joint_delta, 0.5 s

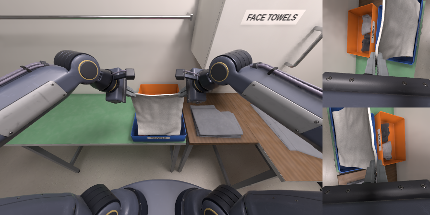R joints -26 -4 8 98 -18 58 -63, 418 -86 337, 54 33 -77, 82 1 58, 3. L joints -30 -7 -1 99 -16 59 -69, 418 122 338, 55 -32 -77, -82 -1 -57, 3. Torso joints 387. Base. Head 0 45. Camera 52 0 623, 71 0 -71, 0 -100 0

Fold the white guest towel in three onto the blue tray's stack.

R528566471492520444455497 L525568464491532442448501 B500500500
